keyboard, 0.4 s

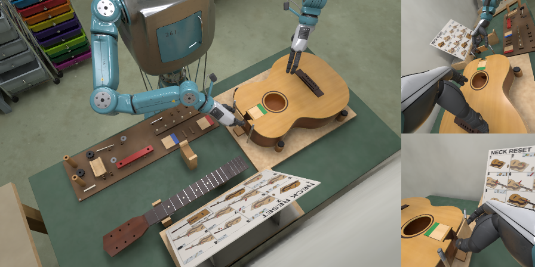R 141 935 538, 58 73 36, 52 0 -85, 28, tips 15 18 124, 15 76 125, 6 45 63. L 352 860 752, 0 100 0, 23 0 97, 96, tips 15 12 123, 21 -106 124, 4 -106 125. Base. Camera 1089, 0 89 45, 100 0 0

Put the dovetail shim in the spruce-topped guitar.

R> d40 r10 w22 i9 e1 l15 x15
